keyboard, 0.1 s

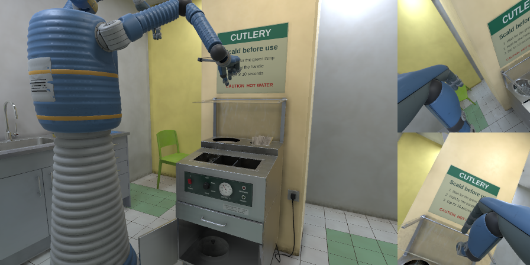R 194 -123 1459, 19 75 64, 44 -65 62, 15, tips 27 45 197, 29 101 198, 11 70 118, -19 65 105. L -366 -498 1804, 0 100 0, -48 0 -88, 154, tips 26 17 196, 37 -167 198, 7 -168 200, -22 -169 194. Camera 1147, 0 15 99, 100 0 0

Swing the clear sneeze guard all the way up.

R> d8 f24 w1 i2 e1 l3 x3 thumb 0 7 -1 index 1 -6 -1 middle 0 0 -4 ring 0 1 -3
